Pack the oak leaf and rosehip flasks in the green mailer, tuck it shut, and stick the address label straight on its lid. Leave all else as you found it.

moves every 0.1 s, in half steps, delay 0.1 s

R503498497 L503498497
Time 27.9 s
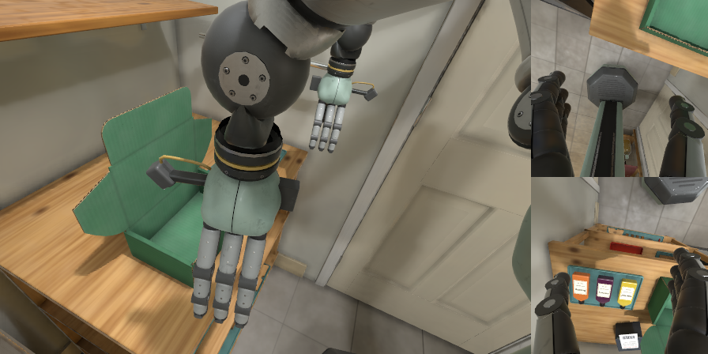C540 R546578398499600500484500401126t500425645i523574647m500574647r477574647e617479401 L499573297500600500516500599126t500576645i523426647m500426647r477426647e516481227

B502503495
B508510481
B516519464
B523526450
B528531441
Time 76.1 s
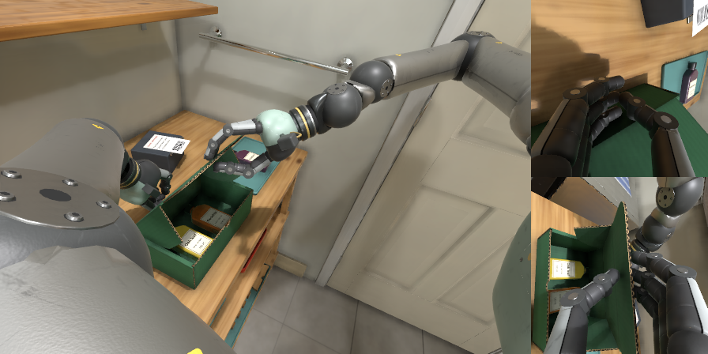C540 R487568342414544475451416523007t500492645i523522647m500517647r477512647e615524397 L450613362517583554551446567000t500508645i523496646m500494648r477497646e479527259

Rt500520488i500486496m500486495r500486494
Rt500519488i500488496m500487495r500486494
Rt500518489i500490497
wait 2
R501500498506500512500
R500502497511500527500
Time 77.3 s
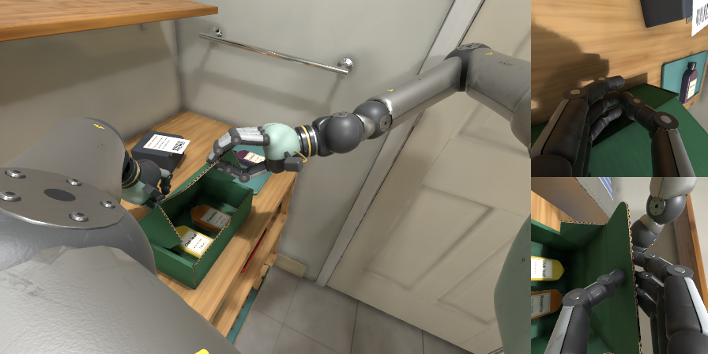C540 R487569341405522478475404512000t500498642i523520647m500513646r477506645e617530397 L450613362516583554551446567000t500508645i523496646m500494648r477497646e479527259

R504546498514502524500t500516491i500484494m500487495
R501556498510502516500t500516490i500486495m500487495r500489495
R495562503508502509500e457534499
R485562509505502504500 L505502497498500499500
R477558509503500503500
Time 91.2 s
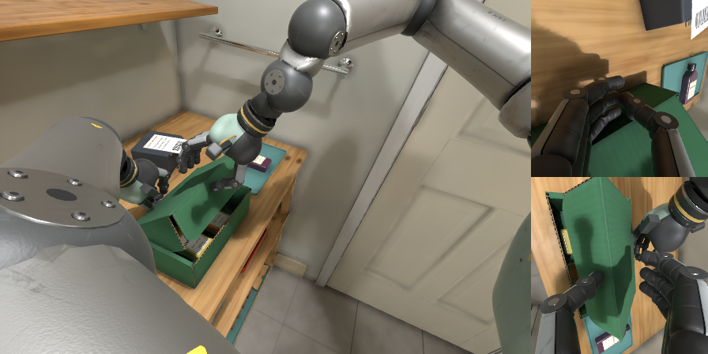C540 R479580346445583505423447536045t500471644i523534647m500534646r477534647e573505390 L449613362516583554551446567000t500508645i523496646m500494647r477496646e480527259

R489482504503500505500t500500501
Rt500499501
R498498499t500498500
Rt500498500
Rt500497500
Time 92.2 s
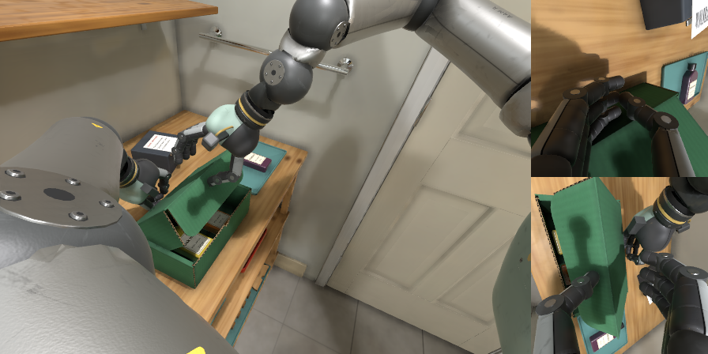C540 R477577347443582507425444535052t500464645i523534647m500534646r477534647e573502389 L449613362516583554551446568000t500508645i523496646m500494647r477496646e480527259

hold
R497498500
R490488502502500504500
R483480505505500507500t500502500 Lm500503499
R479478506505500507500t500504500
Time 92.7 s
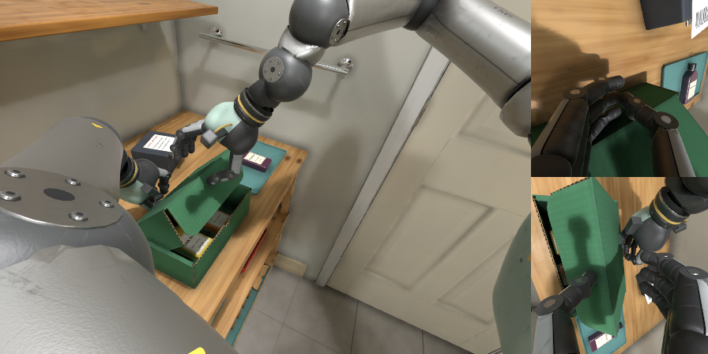C540 R476575348442581507425443535055t500461645i523534647m500534646r477534647e573502389 L449613362516583554551446568000t500508645i523496646m500494648r477496646e480527259

R481478508504500508500
R482478509501500508500t500505500
R488476508500498510500t500505499
R502470507496492512500
R516464508490488512500
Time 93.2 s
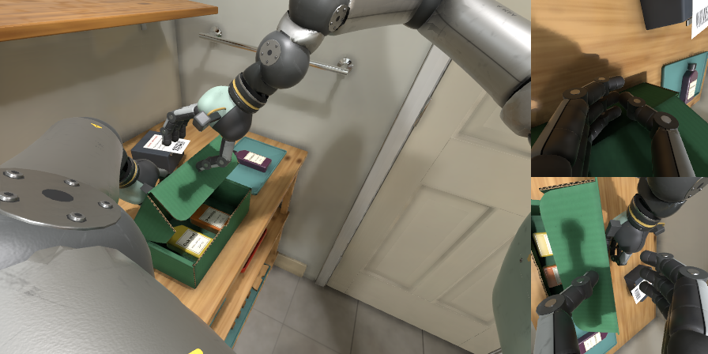C540 R472569350436577507429438533052t500464645i523534647m500534646r477534647e575502390 L449613362516583554551446568000t500508645i523496646m500493648r477497646e480527259

R528464513487486513500
R535468513486484514500
R542472519486484514500t500499500
R539478519488486511500t500498500
R524486509492492506500
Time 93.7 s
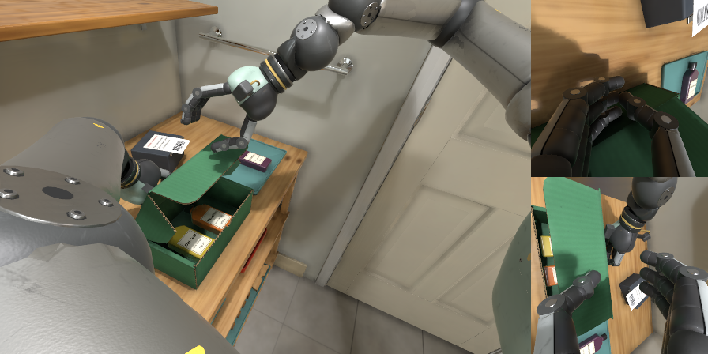C540 R481560355428568489432434532050t500466645i523534647m500534646r477534647e597509396 L450613362516583553551446568000t500508645i523496646m500493648r477497646e480526259

hold
hold
hold
R531502507499498502500t500502500i500498500m500498500r500497499
R561504514496494502500t500505500i500495500m500495500r500495499
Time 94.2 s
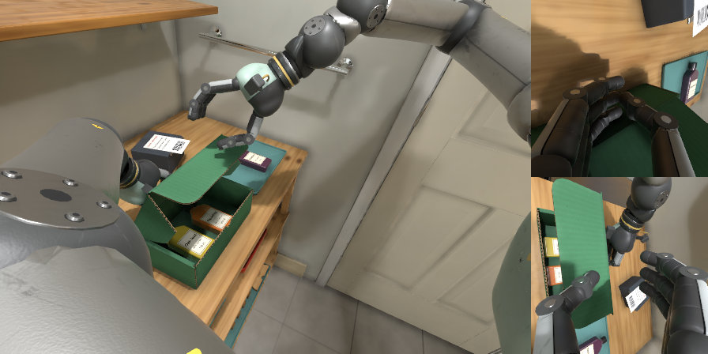C540 R483560355427567485433433531052t500465644i523534647m500534646r477534647e603512397 L450613362517583553551446568000t500508645i523496646m500493648r477498646e480527259

R573504515496494502500r500495500
R570506516496496502500t500504500i500495500m500495500r500496500
R562512512496496502500t500504500i500495500m500495500r500496500 Lt500497499
R556522507497496500500t500504500i500495500m500495500r500495500
R548538501t500504500i500495500m500495500
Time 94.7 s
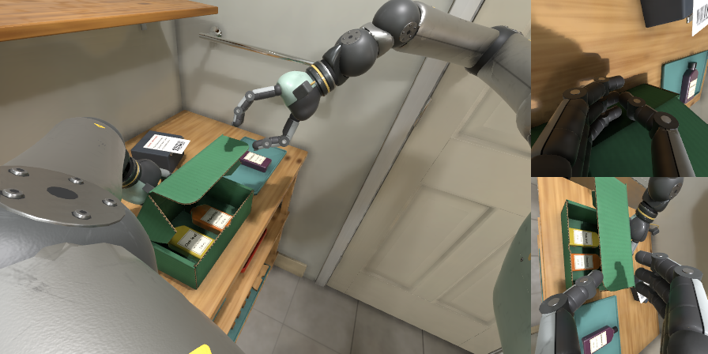C540 R501563360426564479433433531039t500470645i523527647m500527646r477527646e625520395 L450613362516583553551446568000t500508645i523496646m500493648r477497646e480527259

R541552494501502498500t500504500i500495500m500495500r500496500 Lm500504498
R527562489505504497500t500504500i500495500m500495500r500496500
R515568484508506496500t500504500i500495500m500495500r500496500
R498572477509510495500t500504500i500495500m500495500r500496500
R482574472511512493500t500504500i500495500m500495500r500496500e431490521
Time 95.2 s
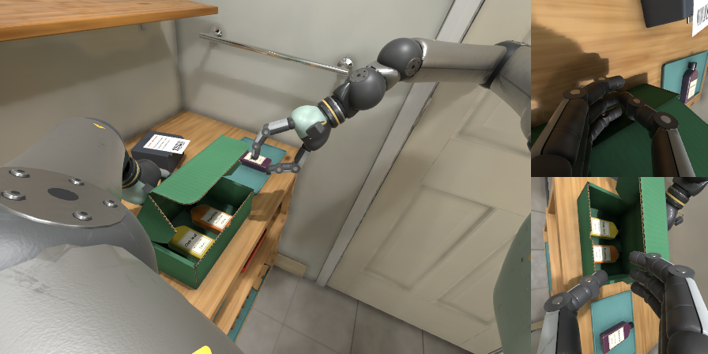C540 R509579358427567484432433531027t500476644i523520647m500520646r477521646e633525392 L450613362516583553551446568000t500508645i523496646m500493647r477497646e480527259

R469572472513512493500t500504500i500495500m500495500r500496500e406484524
R462562477513512493500t500504500i500495500m500495500r500496500e394490522 Lt500498499
R453554488513512493500t500504500i500495500m500495500r500496500
R444540496511510496500t500504500i500495500m500495500r500496500 Lm500503499
R438532501509510495500t500504500i500495500m500495500r500496500
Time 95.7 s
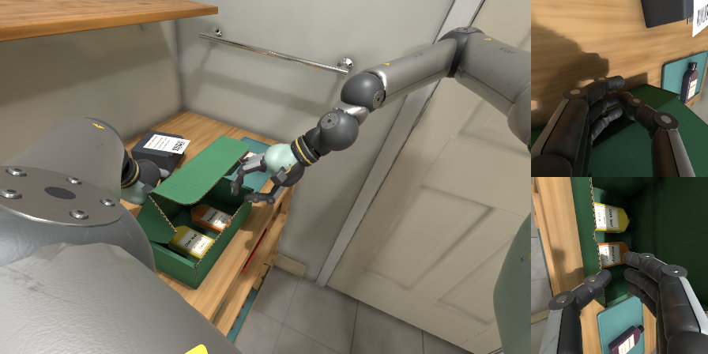C540 R498597354431572500431434531014t500481644i523513647m500513647r477515646e609523398 L450613362516583553551446568000t500508645i523496646m500493647r477498646e480527259

R435530504509510495500t500504500i500495500m500495500r500496500
R439530505510508498500t500504500i500495500m500495500r500496500e410498486
R444532506507506498500t500504500i500495500m500495500r500496500
R454534509505504497500t500504500i500496500m500496500r500496500
R466542511504504498500t500504500r500495500
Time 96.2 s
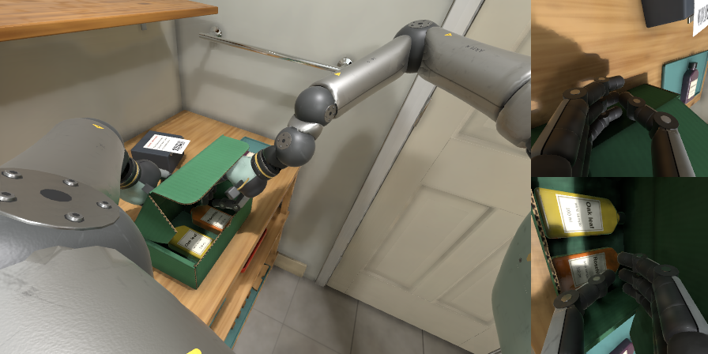C540 R481606356434575510431435531002t500486644i523506647m500506647r477510646e584523396 L450613362516583553551446568000t500508645i523496646m500493647r477498646e480527259

R470544512503504500500t500504500r500495500
R473540511503502500500t500504500
R482524506t500504500
R494506501501500498500t500505500
Rt500502499i500499499m500498499r500499500
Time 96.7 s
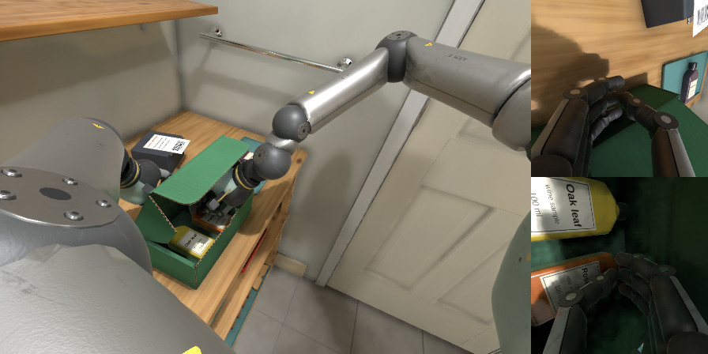C540 R474616359435575513431435531000t500490645i523504647m500505647r477505646e575528393 L450613362516583553551446568000t500508645i523496646m500493647r477498646e480526259

R503496497t500503498i500498499m500497498r500498499
hold
Rt500503499
R501502498r500499500
R500510497e490500497
R498514499498500499500m500496499
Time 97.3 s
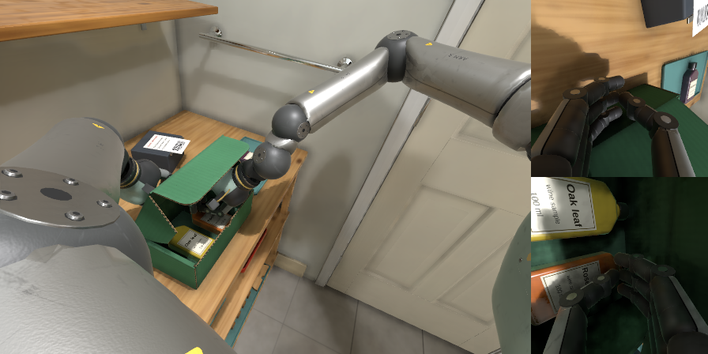C540 R474616359436575513431435531000t500491645i523503646m500506647r477503646e575528393 L450613362516583553551446568000t500508645i523496646m500493647r477498646e480527259

R494512501
R493510502500500500500m500496499
R492506504503500503500t500508496i500495498m500491496r500496498
R488506506t500516491i500491496m500486494r500491496
R487504507502500504500t500519488i500489495m500484493r500489495
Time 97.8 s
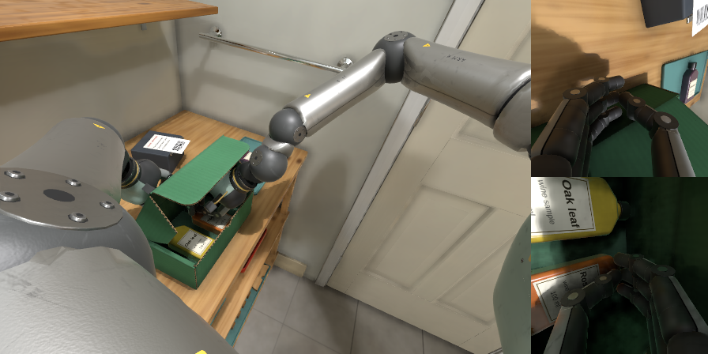C540 R472619360435575513431435531000t500494643i523502646m500507648r477502646e573529392 L450613362516583553551446568000t500508645i523496646m500493647r477498646e480527259

R493494502t500512492i500494497m500486494r500495497
R505484497499498502500t500508495i500500501m500487495r500500501
R507478495t500504498i500505503m500490496r500504502
Rt500505497i500505502r500503502
Rt500507497i500503501m500489496
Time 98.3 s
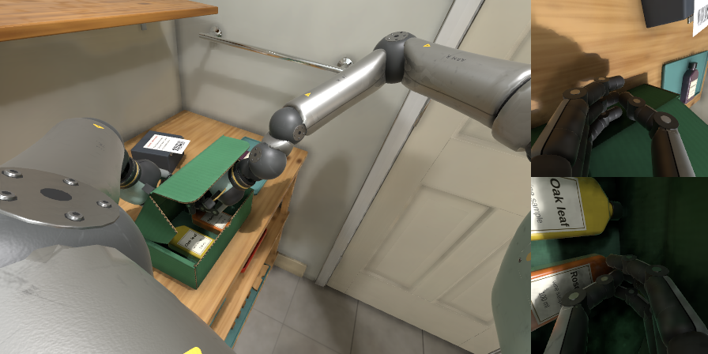C540 R471616361434574513432433530000t500496642i523495643m500508648r477496643e574528393 L450613362516583553551446568000t500508645i523496646m500493647r477498646e480527259

Rt500508496i500500499m500488495
R501498496t500509495r500499499
Rt500507496i500501500m500491496r500501500
R505496497t500498499i500509502m500498497r500508501
R508496496t500489502i500516504m500506499r500516503
R508496496500502500500t500486502i500517503m500509499r500517503 Lm500504499
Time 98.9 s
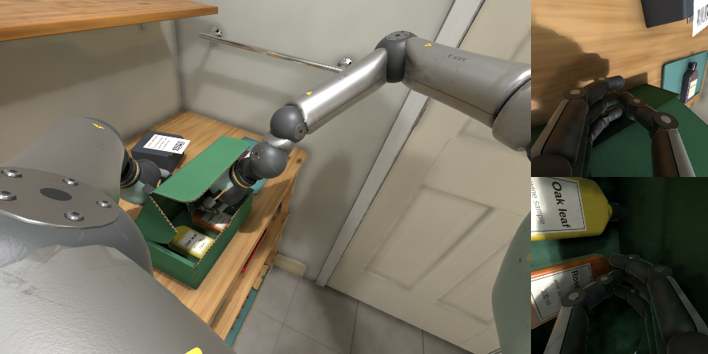C540 R471616360434574513432433530000t500495642i523499644m500508647r477499644e575528393 L450613362516583553551446568000t500508645i523496646m500493647r477498646e479527259

R509498495501502498500
R509498495
R505502497 Lm500504498
R503510497
R501514498t500500501m500499500
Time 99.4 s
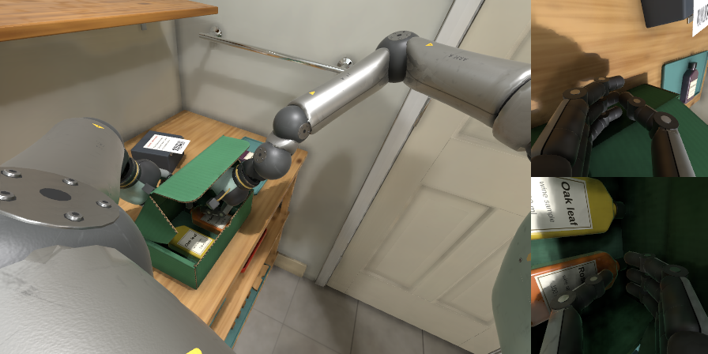C540 R473616360434574514432434531017t500482644i523515647m500517647r477515647e575528393 L450613362516583553551446568000t500508645i523496646m500494648r477498646e479527259

R497514500
R493514502e485500496
R489510504502500501500t500494503e485500493
R486508504t500491504
R488508506502500501500t500490504 Lm500503499
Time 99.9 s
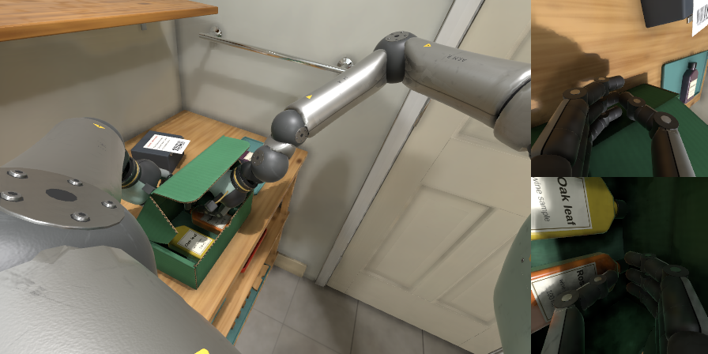C540 R472618361433573514432433530010t500489642i523516647m500516646r477516647e574529393 L450613362516583553551446568000t500508645i523496646m500494647r477498646e480527259

R495500503500500503500t500488504
R504488498499498502500t500487505
R508484496499498502500t500487504
R507490495t500489503
hold
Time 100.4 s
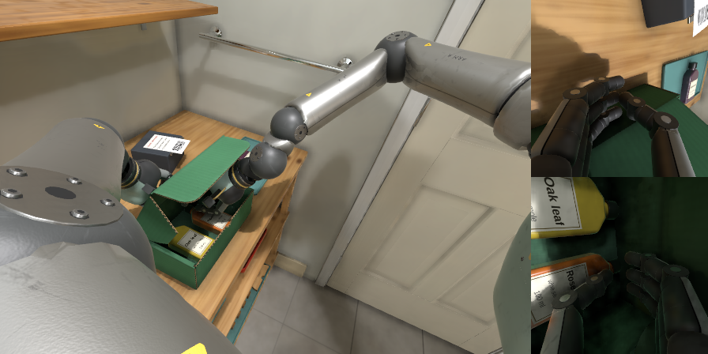C540 R470616361432572513433432530017t500481646i523516647m500516646r477516647e575528393 L450613362517583553551446568000t500508645i523496646m500493648r477498646e480527259

Rt500494501
Rt500496501
R511488493501500498500
R528468484501502496500t500497501
R538450479503504497500t500502499
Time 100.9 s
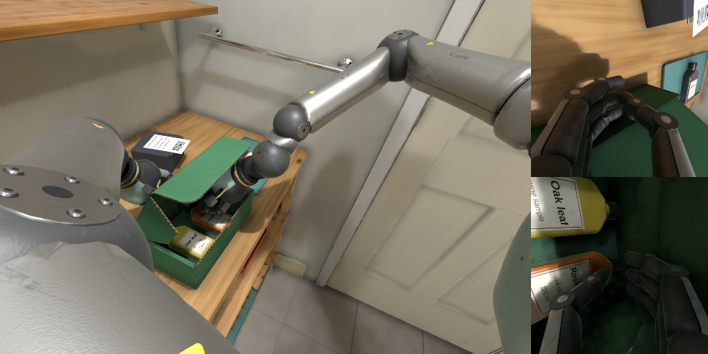C540 R472614360433573514433432530022t500477647i523516647m500516646r477516647e576528393 L450613362516583553551446568000t500508645i523496646m500493648r477498646e480526259

R542446477504504495500t500505498e504468501
R544450474507500495500t500502498i500504500m500504500r500504500e501464498
R550456474511496493500t500497499i500507500m500507500r500507500
R558462473513490493500
R562464471516486493500
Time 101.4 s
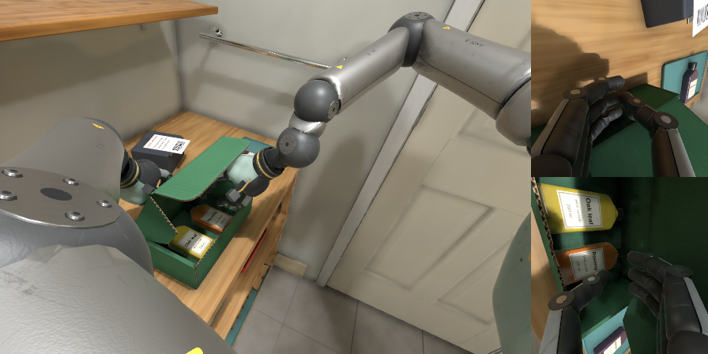C540 R485601354436574518430433525025t500478645i523520647m500520646r477520647e579520394 L450613362516583553551446568000t500508645i523496646m500493648r477498646e480527259

R558470473520482491500t500499500
R546478478524476489500t500496500i500504500m500504500r500504500e488468493
R528486484531468487500t500493500i500507500m500507500r500507500
R510492490538460485500t500490500i500510500m500510500r500510500
R501498496540456483500t500489500i500511500m500511500r500511500
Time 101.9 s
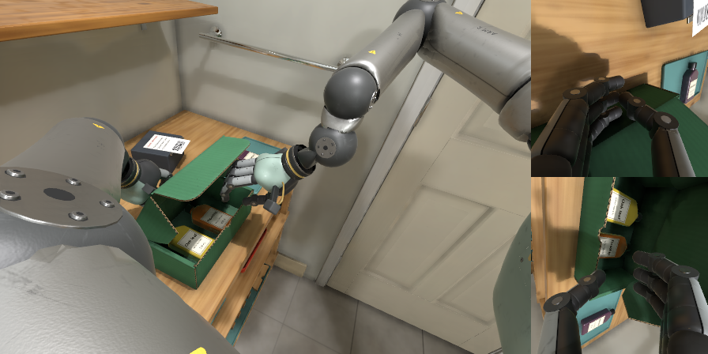C540 R497595349438576521422438492038t500472645i523527647m500527647r477527647e579512393 L450613362516583553551446568000t500508645i523496646m500493648r477498646e480527259

R498500499540454483500t500488500i500512500m500511500r500512500
R498498499540454483500t500490500i500509500m500509500r500509500
R500496497540454483500e476486488
R500498497540454483500
R500498497541454484500
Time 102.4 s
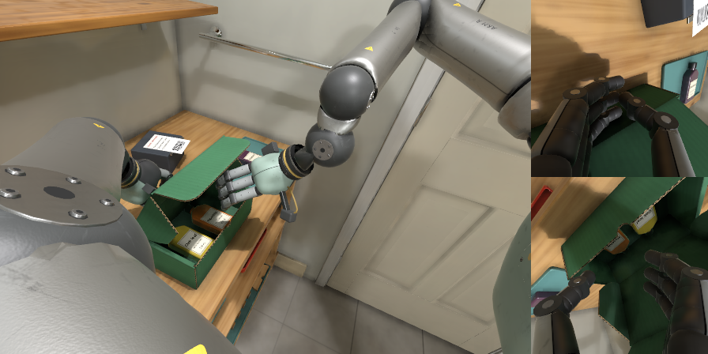C540 R496595349441577523429464439064t500459645i523540647m500540647r477540647e574509391 L450613362516583553551446568000t500508645i523496646m500493648r477498646e480526259

R496506499535460485500
R487516503527468489500e481502492
R477528507518482494500
R467540512507492498500
R464548512500498497500
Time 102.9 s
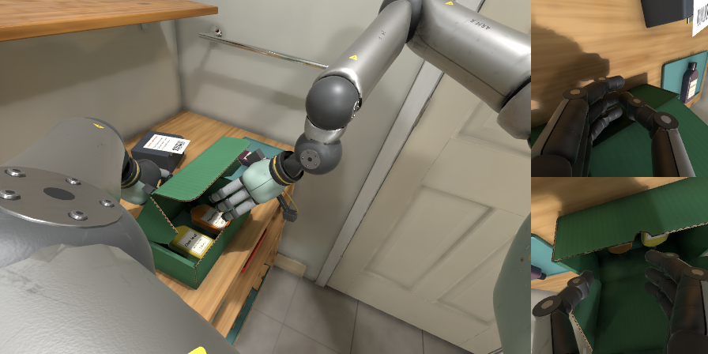C540 R492600351442577526449490415065t500458645i523540647m500541647r477540647e568509389 L450613362516583553551446568000t500508645i523496646m500493648r477498646e480527259

R467546515497500495500
R467544512496500492500
R470540512495500491500e478516492
R472536508493500489500
R475534508494500488500
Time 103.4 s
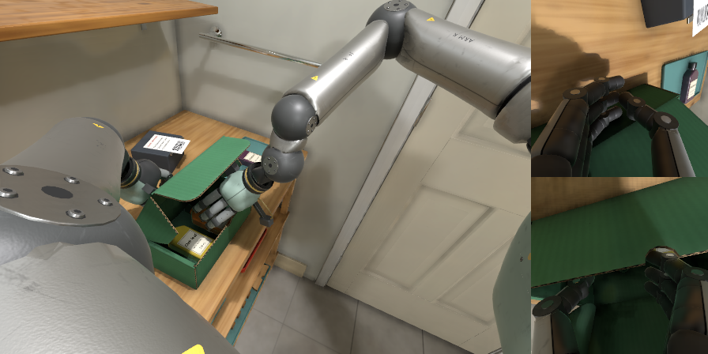C540 R483613355447582524448491415065t500458645i523540647m500541647r477540647e564516388 L450613362516583553551446568000t500508645i523496646m500493648r477498646e480526259

R482524506496500492500
R493510502
hold
R503496497500500500500
hold
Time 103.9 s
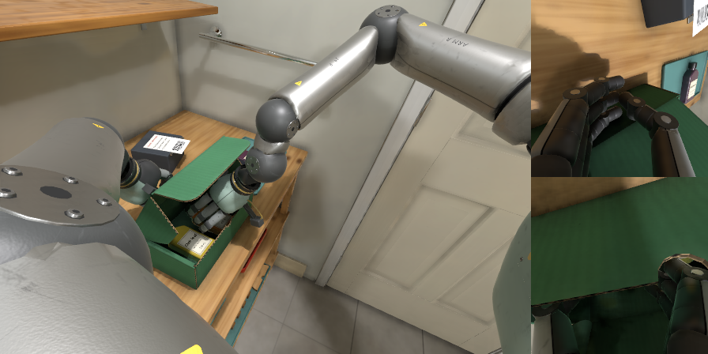C540 R480618357451585521448491415065t500458645i523540647m500541647r477540647e561519387 L450613362516583553551446568000t500508645i523496646m500493648r477498646e480526259

hold
R494510501
R488520506
R487524507
R488522506
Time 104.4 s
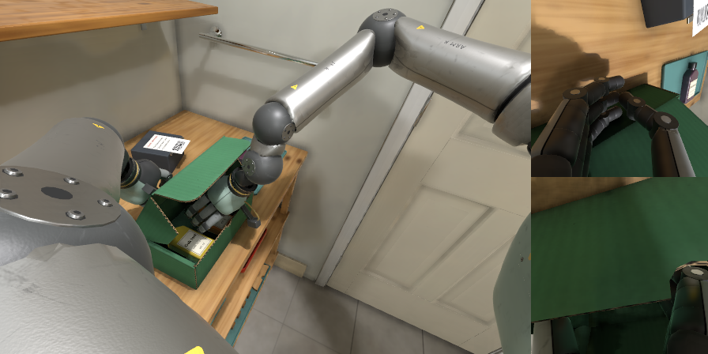C540 R478621358452585521448491415065t500458645i523539647m500541647r477540647e560520387 L450613362516583553551446568000t500508645i523496646m500493648r477498646e480526259

R493514499i500502500
hold
hold
Rt500502500i500499500m500498500r500498500 Lt500497499
Rt500505500i500495500m500495500r500495500
Rt500508499i500491500m500491500r500492499
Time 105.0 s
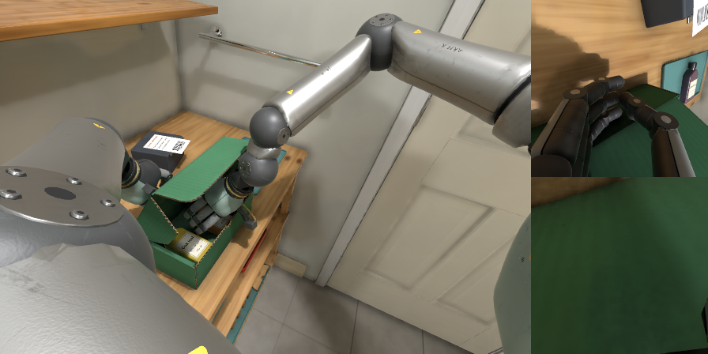C540 R477623358451585521448491415064t500458645i523539646m500540647r477540647e560522386 L450613362516583553551446568000t500508645i523496646m500493648r477498646e480527259

Rt500510500i500490501m500494500r500495500
Rt500501500i500495500m500499500r500495500
Rt500499500i500495500r500495500
Ri500495500
Rm500499500
